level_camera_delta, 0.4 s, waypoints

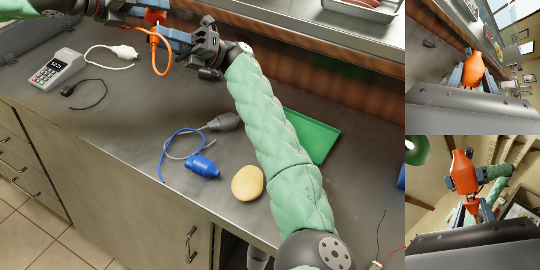R -94 394 662, -84 -47 -25, -53 68 50, 35. L -93 361 708, 83 38 41, 55 -67 -50, 41. Camera 698, 0 72 69, 100 0 0

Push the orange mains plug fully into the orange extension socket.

R500495506500500500490 L501500500500500500490
